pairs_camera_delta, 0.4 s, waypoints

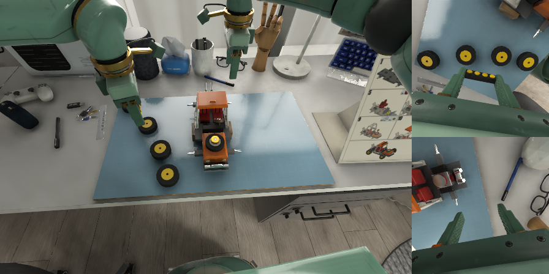R 77 -213 536, 0 56 83, -6 -83 56, 65. L -169 -63 437, -1 56 83, 34 78 -53, 55. Base. Head -9 56. Camera 457, 0 -56 -83

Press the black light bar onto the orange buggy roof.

R: position x=+0 y=+0 z=+0 rotation rx=-0.1 ry=+0.2 rz=-0.3 | L: position x=+95 y=-28 z=-15 rotation rx=-0.3 ry=+30.9 rz=+44.7 grip=-10 | base forward=+0 left=+0 turn_left=+0.0
